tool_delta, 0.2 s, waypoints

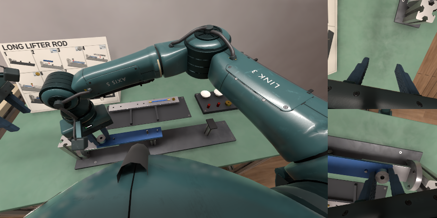R -205 381 193, 0 100 0, -84 0 -55, 26. L -435 308 222, 0 100 0, 18 1 -98, 57. Base. Head -10 50. Camera 485, 0 77 64, 100 0 0

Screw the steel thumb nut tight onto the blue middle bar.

R500500500500500520474 L500500500500500500500 B500500500
